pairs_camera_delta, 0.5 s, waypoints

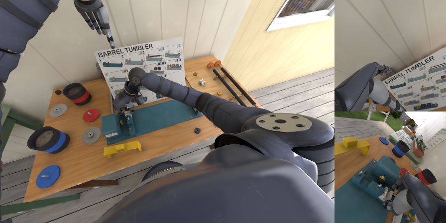R -209 7 586, 1 53 85, -94 29 -17, 13, tips 16 26 124, 15 63 125, 7 45 62, -10 43 56, -22 42 51. L -215 -274 412, 0 52 85, 43 77 -47, 96, tips 15 12 123, 21 -106 124, 4 -106 125, -13 -107 122, -28 -104 102. Base. Camera 1387, 0 -52 -85

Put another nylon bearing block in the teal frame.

R: position x=+0 y=+1 z=+1 rotation rx=-0.1 ry=+0.0 rz=+0.0 grip=+3 thumb thumb_x=+0 thumb_y=-2 thumb_z=+0 index index_x=+0 index_y=+3 index_z=+0 middle middle_x=+0 middle_y=+0 middle_z=+0 ring ring_x=+0 ring_y=-1 ring_z=+0 little little_x=+1 little_y=-1 little_z=+1 | L: position x=+0 y=+0 z=+0 | base forward=+0 left=+0 turn_left=+0.1
